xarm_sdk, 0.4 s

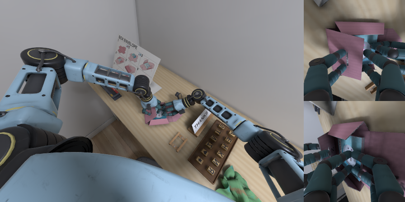R 439 43 20, -32 71 -63, 26 -57 -78, 0, tips 18 -11 130, 19 1 128, -19 1 127, -19 -11 131. L 408 109 59, 10 -21 -97, 40 -89 23, 34, tips 19 26 131, 19 -25 131, -19 -25 131, -19 25 131. Base. Camera 121 22 586, 54 18 -82, 31 -95 0
right.set_servo_cartesian([438.8, 43.4, 19.7, -128.7, -0.6, 24.3])
right.set_gripper_position(0)
right.move_thumb(18.5, -11.3, 130.3)
right.move_index(18.6, 1.0, 127.9)
right.move_middle(-18.6, 1.1, 126.9)
right.move_ring(-18.6, -10.8, 131.4)
left.set_servo_cartesian([408.2, 108.8, 59.1, 166.6, 0.0, 24.3])
left.set_gripper_position(261)
left.move_thumb(18.5, 25.6, 131.2)
left.move_index(18.6, -24.8, 131.3)
left.move_middle(-18.6, -25.4, 130.9)
left.move_ring(-18.6, 25.2, 131.3)
base.move(0.0, 0.0, 0.0)

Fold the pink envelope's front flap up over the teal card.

right.set_servo_cartesian([437.2, 44.9, 15.3, -134.4, -0.1, 24.4])
right.set_gripper_position(1)
right.move_thumb(18.5, -9.0, 129.5)
right.move_index(18.6, 5.0, 128.9)
right.move_middle(-18.6, 5.4, 129.1)
right.move_ring(-18.6, -6.4, 129.5)
left.set_servo_cartesian([388.6, 153.3, 71.4, 164.7, -0.3, 24.3])
left.set_gripper_position(263)
left.move_thumb(18.5, 25.8, 131.2)
left.move_index(18.6, -24.9, 131.4)
left.move_middle(-18.6, -26.1, 131.5)
left.move_ring(-18.6, 25.8, 131.2)
base.move(0.0, -0.1, 0.0)
